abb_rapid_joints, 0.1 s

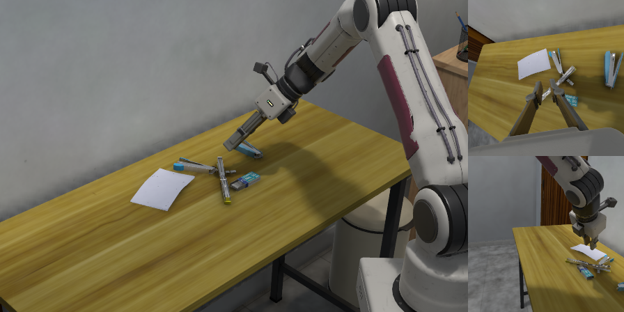R joints 71 48 88 -122 -46 94, 383 -556 117, 65 -2 -76, -37 -88 -29, 19. Camera 411 1055 1033, -2 -86 -51, -100 0 3
MoveAbsJ [71.5,47.9,87.6,-121.9,-45.6,94.1], vmax, fine, tool0;
g_MoveTo 18.6;

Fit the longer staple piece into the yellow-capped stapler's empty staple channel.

MoveAbsJ [71.0,56.1,70.5,-137.5,-53.0,88.8], vmax, fine, tool0;
